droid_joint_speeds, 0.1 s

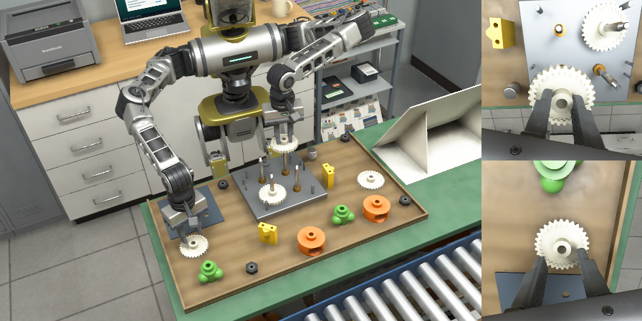R joints 103 30 -123 54 -65 76 -4, 587 -290 69, 0 0 -100, 37 -93 0, 37. L joints 118 20 -107 97 -65 81 62, 415 40 172, 1 0 -100, -16 -99 0, 25. Torso joints 415. Base. Camera 1457 -288 1065, -74 14 -66, 26 96 -9

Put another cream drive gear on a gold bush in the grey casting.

[0.13, -0.09, -0.43, 0.02, 0.35, -0.21, -0.06, 0.66, -0.07, -0.04, -0.06, -0.03, -0.01, -0.03, 0.08, 0.87, -0.014, 0.000, 0.000, 0.00]
